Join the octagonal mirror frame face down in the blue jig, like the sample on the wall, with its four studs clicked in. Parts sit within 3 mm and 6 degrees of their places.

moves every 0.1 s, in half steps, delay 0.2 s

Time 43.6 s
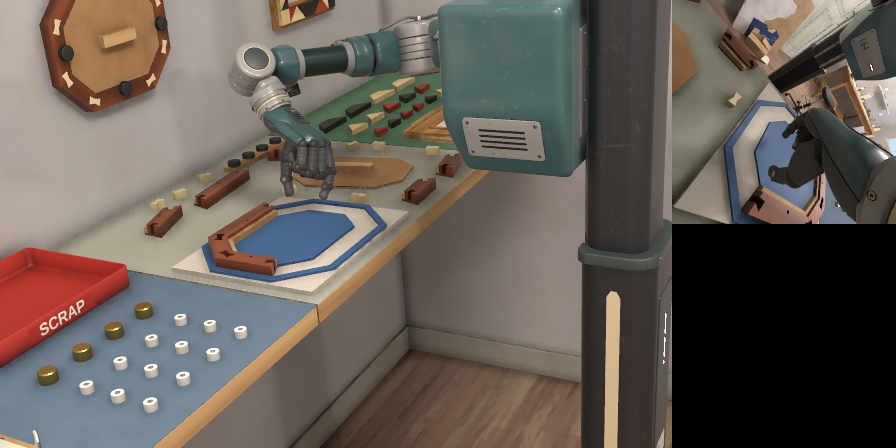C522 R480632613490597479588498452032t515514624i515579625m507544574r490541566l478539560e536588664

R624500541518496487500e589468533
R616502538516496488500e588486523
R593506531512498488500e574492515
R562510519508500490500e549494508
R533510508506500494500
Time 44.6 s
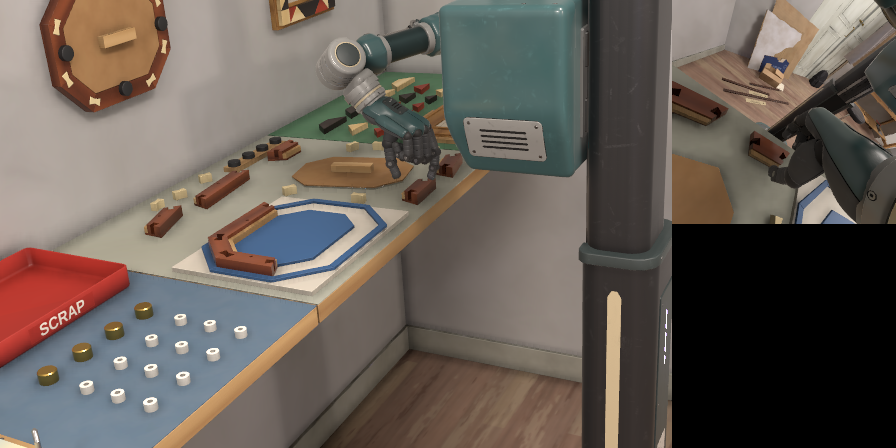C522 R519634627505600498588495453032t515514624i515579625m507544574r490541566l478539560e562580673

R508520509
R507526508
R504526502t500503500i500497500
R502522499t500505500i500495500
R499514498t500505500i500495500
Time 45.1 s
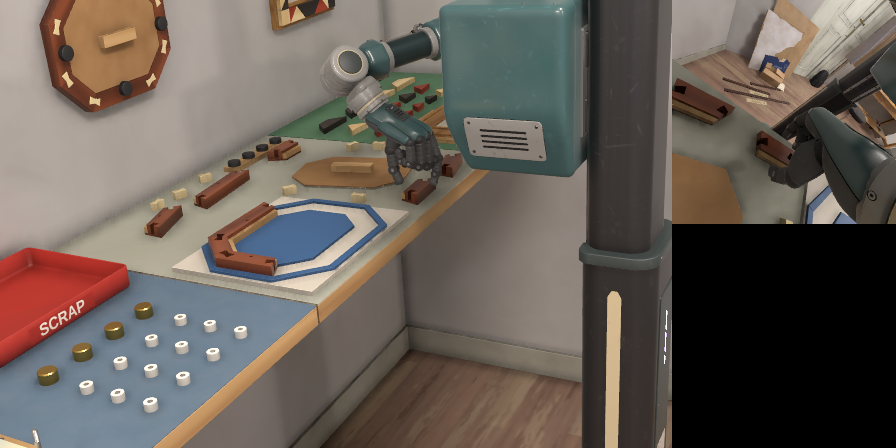C522 R520639629505600498588495453031t515515624i515579625m507544574r490541566l478539560e564582673

R501506497t500505500i500495500
R501502497t500504500i500495500
Rt500504500i500495500
Rt500504500i500495500
Rt500499500i500499500
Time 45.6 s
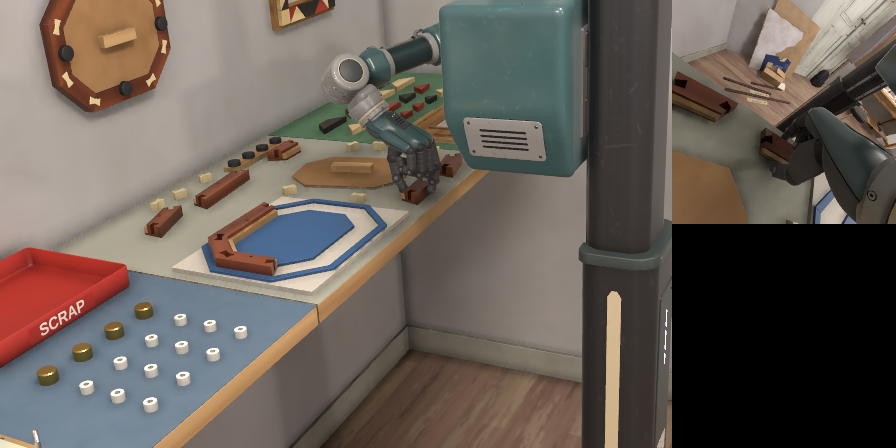C522 R520642629505600498588495453021t515521624i515571625m507544574r490541566l478539560e564583673

Rt500505499i500495499r500500499l501501499
Rt500510498i501490498m500500497r500500497l501501498
Rt501515497i502486497l501500497
R501496497m500500497r500500497l501500497
R501486497t502515497i502486497m500500497r500500497
R499472494m500500497r500500497l500500498
R490456483501504502500i501486496m500500497r500500497l500500498
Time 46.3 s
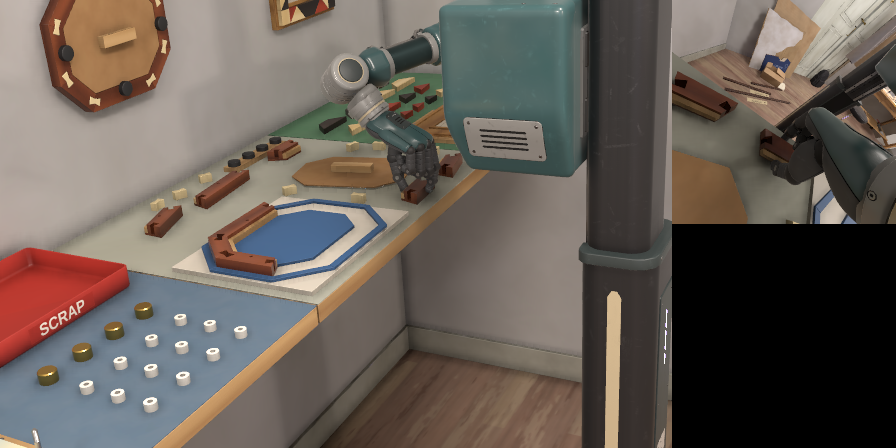C522 R520640629505600498588495453018t515523624i516569626m507544569r490541562l479539556e564583673

R479446464501510502500m500500497l500500498
R459458438503520501500m500500497r500501497l500501498
R443480415504528502500e434500490
R433494402503534505500m500500497r500501497l500501498e425504484
R429498396503536505500e422510479
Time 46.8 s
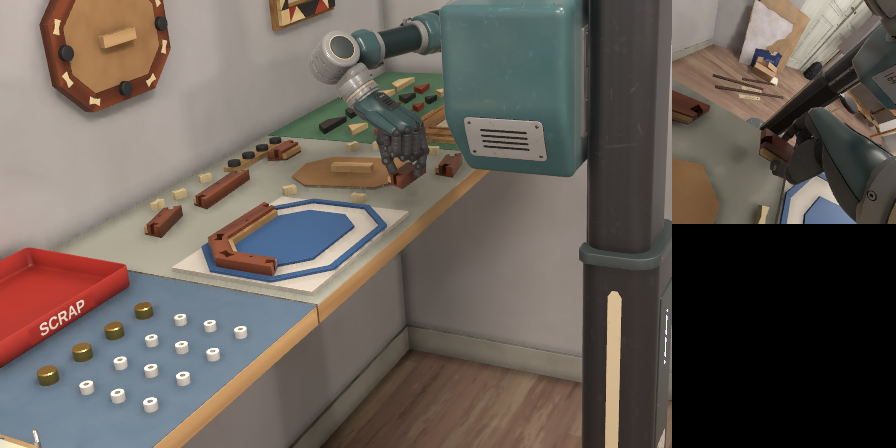C522 R511631617503600499581497442018t516523624i515569625m507544565r490541558l479540553e554581671

R428498394503536505500e417516470
R427500392505536504500t500515497m500501499r500501499l500501499e413512463
R427500392505536504500e416508459
R427500392503536505500e417502454
R427500392503536505500
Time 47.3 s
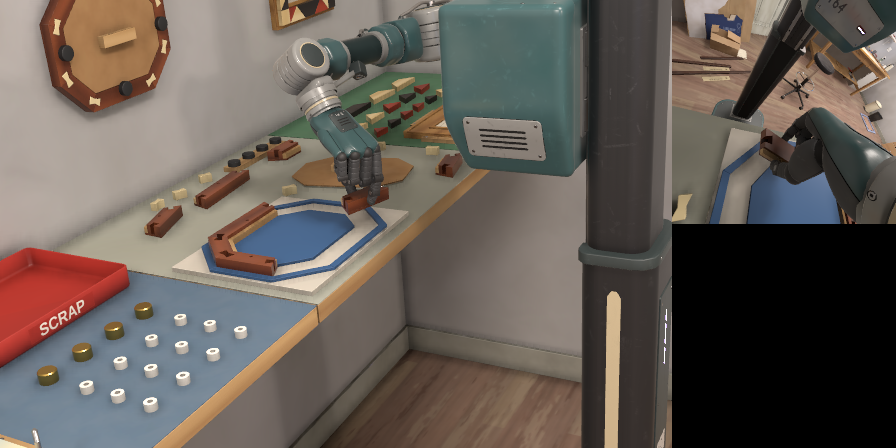C522 R492630589500600503558503419019t515523624i515569625m507545563r490542556l478541551e531583663

R428502394505536504500
R434504404505534504500
R445506419504528502500
R463508445502518503500
R480510470502510503500
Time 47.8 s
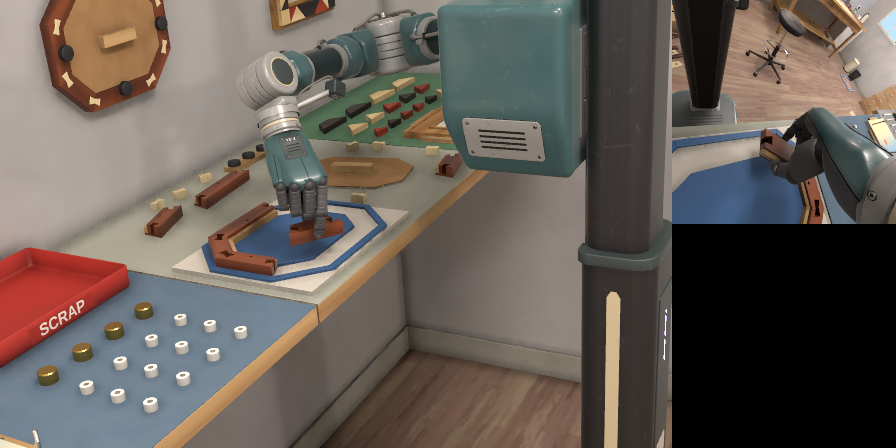C522 R474631564499600507531507405019t515523625i515569625m507545563r490542556l478542551e511584647

R493508488e494498494
R498504497498502501500e501498502
hold
hold
R501504497503500501500
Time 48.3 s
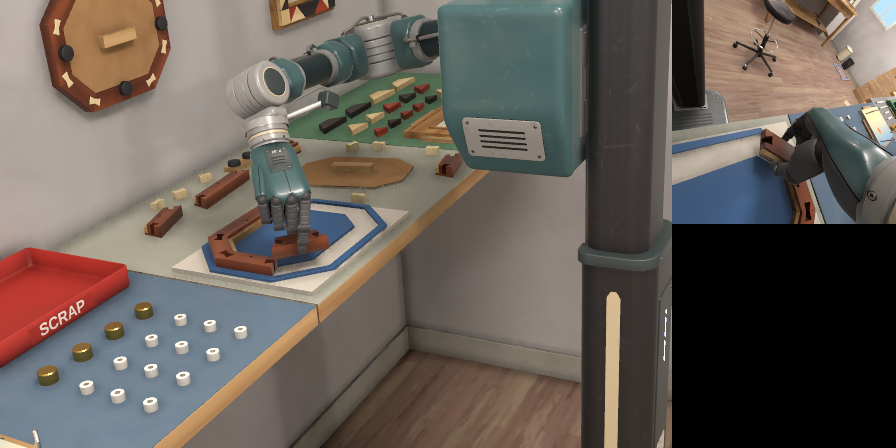C522 R471632560499600507526508404019t515523625i515569625m507545563r490542556l478542551e508584645

R502508496
R502514496
R502520499
R499522498
R500518496
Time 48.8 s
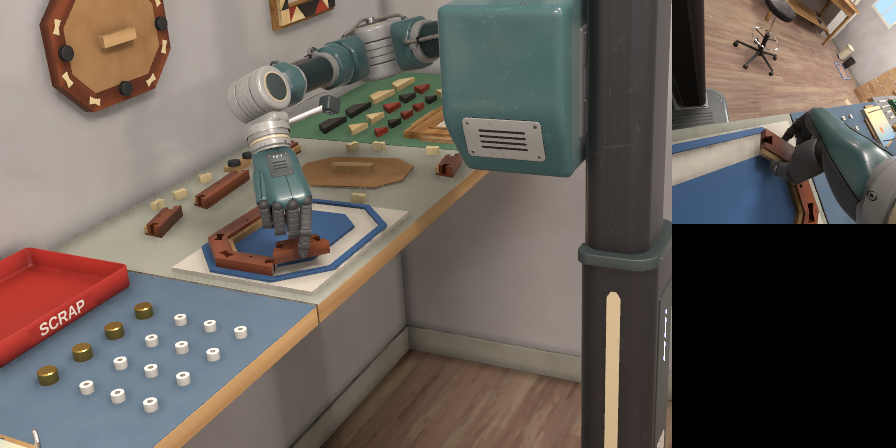C522 R471635560498600509526509404019t515523625i515569625m507545563r490542556l478542551e508585645

R500512493
R500508493
R498504489
R497500488
R498500489497500499500
